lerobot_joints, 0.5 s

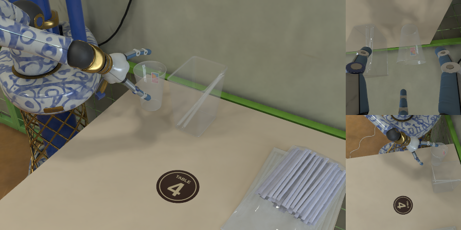R joints -144 -60 -102 135 -17 30 -136, 239 302 181, -44 63 -64, -89 -22 39, 142, tips 0 -82 147, 71 41 147, -71 41 147. Torso joints 515. Camera 1268 152 863, -75 20 -63, 25 97 0
{"j1.pos": -143.6, "j2.pos": -60.3, "j3.pos": -101.5, "j4.pos": 134.5, "j5.pos": -16.6, "j6.pos": 29.9, "j7.pos": -136.3, "grip.pos": 100, "thumb_x.pos": 0.0, "thumb_y.pos": -81.9, "thumb_z.pos": 146.7, "index_x.pos": 70.9, "index_y.pos": 41.1, "index_z.pos": 146.9, "middle_x.pos": -71.3, "middle_y.pos": 41.2, "middle_z.pos": 146.7, "t1.pos": 515.0}

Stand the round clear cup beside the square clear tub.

{"done": true}
